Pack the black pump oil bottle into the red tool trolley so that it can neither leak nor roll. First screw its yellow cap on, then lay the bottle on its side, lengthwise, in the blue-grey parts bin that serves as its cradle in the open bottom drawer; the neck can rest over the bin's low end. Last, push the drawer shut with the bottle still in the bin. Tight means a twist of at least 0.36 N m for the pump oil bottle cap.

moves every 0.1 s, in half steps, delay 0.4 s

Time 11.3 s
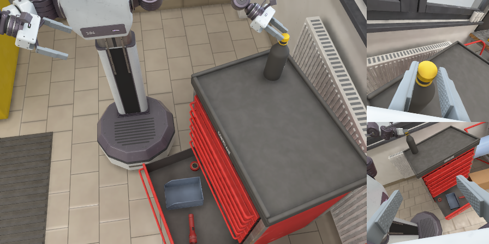C559 R405697447585552506505504400104e299702456 L602741494578545456450500413033e530688585

hold
hold
hold
hold
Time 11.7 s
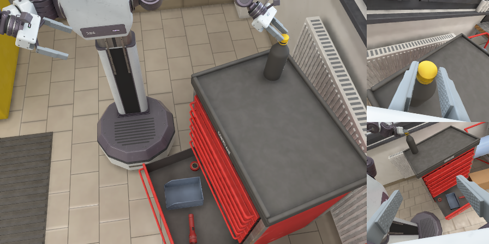C559 R405697447585552506505504400104e299702456 L601742495575550457451500413033e531686584

hold
L497498502
hold
hold
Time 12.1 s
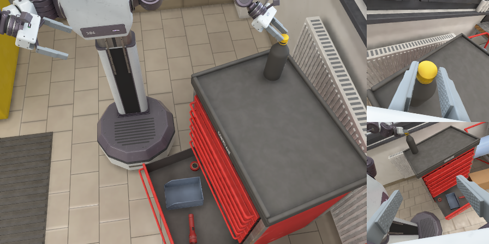C559 R405697447585552506505504400104e299702456 L601742495575550457451500413033e531686584

L498500501
L498502501500500500523
hold
L497500502
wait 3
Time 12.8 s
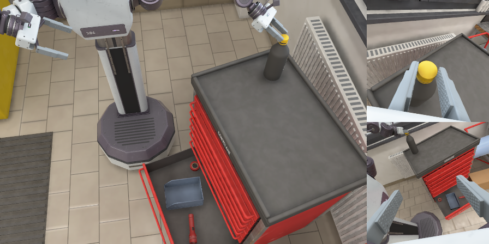C559 R405697447585552506505504400104e299702456 L602743495575550457451500413034e531686584

L495496503500500500511
L480494513498500497500
L459492524495500492525
L439498539492502488500e461530558
